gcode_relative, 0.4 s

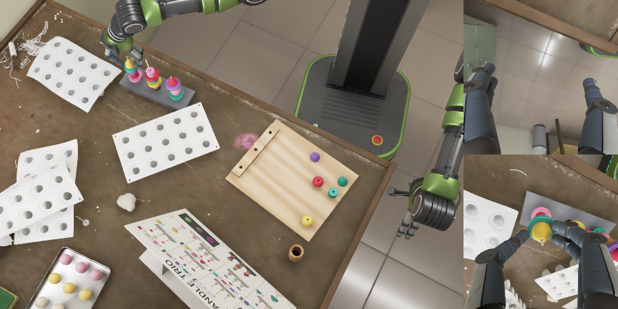R 393 -750 121, -1 2 -100, -24 97 2, 33, tips 0 -26 146, 12 24 147, -12 24 147. L 627 163 94, 0 0 -100, -100 0 0, 126, tips 0 75 145, 12 -74 147, -12 -74 147. Camera 1074 -136 1357, -35 -16 -92, -28 96 -6

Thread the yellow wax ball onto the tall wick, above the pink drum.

T1 G91 G1 X1.6 Y3.9 Z65.8 A0.1 B-0.4 C0.5 S33.1
